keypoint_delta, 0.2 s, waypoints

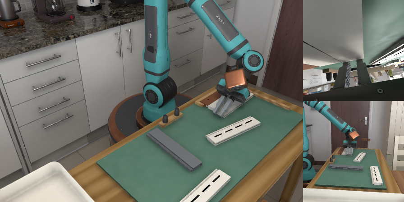R 246 607 845, -55 64 -54, 70 0 -72, 14. Camera 1377, 0 55 84, 100 1 0

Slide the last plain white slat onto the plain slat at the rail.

R504498503500502502500502502
